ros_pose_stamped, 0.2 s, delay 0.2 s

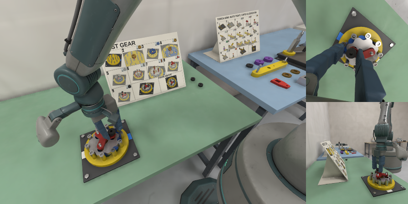R 502 324 81, 0 0 -100, -4 100 0, 36. Camera 175 368 499, 57 -45 -69, -65 -76 -4
pose: {position: {x: 0.5020, y: 0.3238, z: 0.0811}, orientation: {x: 0.021, y: -1.000, z: 0.001, w: 0.000}}
gripper: {position: 0.0358}

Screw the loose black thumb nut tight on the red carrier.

pose: {position: {x: 0.4890, y: 0.3170, z: 0.0811}, orientation: {x: 0.477, y: -0.879, z: -0.002, w: -0.001}}
